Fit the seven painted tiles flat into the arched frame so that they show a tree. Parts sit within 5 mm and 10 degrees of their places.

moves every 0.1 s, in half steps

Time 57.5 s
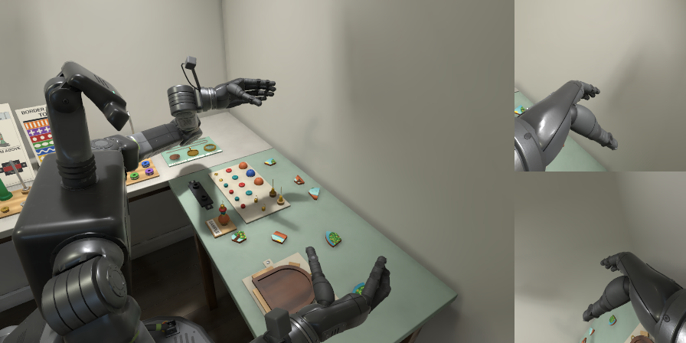C534 R536605335525491596597500475096t515488623i521606624m504606625r487607622l472604602e463679298 L505572449594508466465507406096t515512623i521394624m504394625r487393622l472396602e435622498

R497498499 L497498499
B501498495
B503492481
L499498498 B505484463
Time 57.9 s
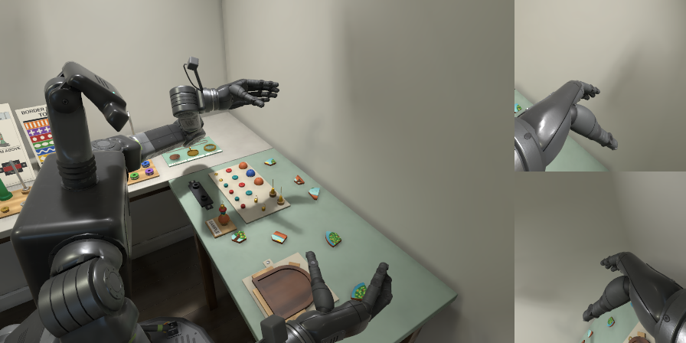C534 R535604330528491596596500472096t515488623i521606624m504606625r487607622l472604602e462679295 L509572445592508462462507408096t515512623i521394624m504394625r487393622l472396602e438622496

B506478448
B507474439
B508472436
R496496502 B508473439
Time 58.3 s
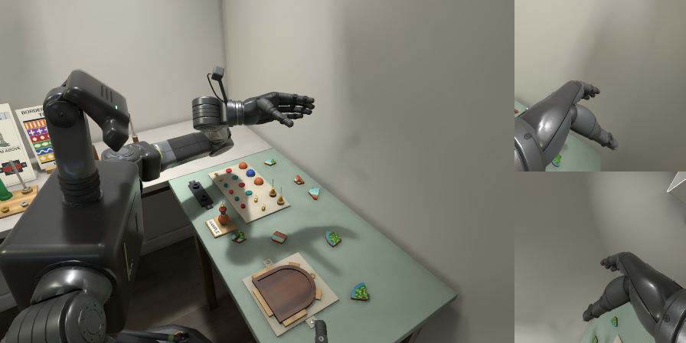C534 R532605295545491589589500455096t515488623i521606624m504606625r487607622l472604602e454679276 L527572412584509447446507416096t515512623i521394624m504394625r487393622l472396602e465622478

B506479449
B504485464
B502493483
hold
